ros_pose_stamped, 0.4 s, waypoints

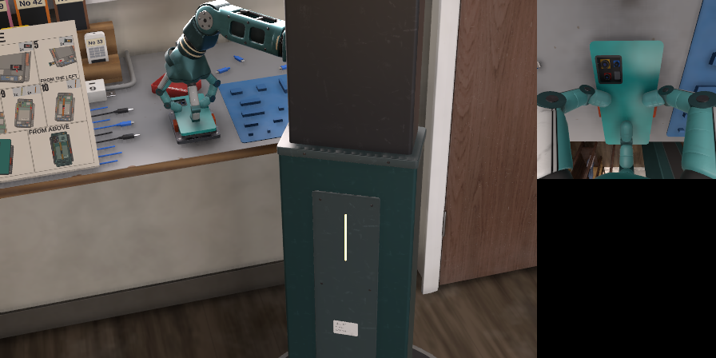R 196 412 29, 0 1 -100, -3 -100 -1, 46, tips 0 -31 136, 27 16 135, -27 16 135. Base. Camera -1395 -237 979, 80 24 -55, 26 -96 -5
pose: {position: {x: 0.1958, y: 0.4121, z: 0.0292}, orientation: {x: -1.000, y: 0.015, z: -0.002, w: 0.005}}
gripper: {position: 0.0459}
thumb: {thumb_x: 0.0000, thumb_y: -0.0314, thumb_z: 0.1356}
index: {index_x: 0.0271, index_y: 0.0157, index_z: 0.1352}
middle: {middle_x: -0.0269, middle_y: 0.0155, middle_z: 0.1350}
base: {forward: 0.0000, left: 0.0000, turn_left: 0.000}

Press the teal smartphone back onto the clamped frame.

pose: {position: {x: 0.1963, y: 0.4102, z: 0.0152}, orientation: {x: -1.000, y: 0.014, z: 0.003, w: -0.004}}
gripper: {position: 0.0310}
thumb: {thumb_x: 0.0000, thumb_y: -0.0259, thumb_z: 0.1340}
index: {index_x: 0.0191, index_y: 0.0106, index_z: 0.1326}
middle: {middle_x: -0.0189, middle_y: 0.0115, middle_z: 0.1324}
base: {forward: 0.0003, left: 0.0000, turn_left: 0.000}
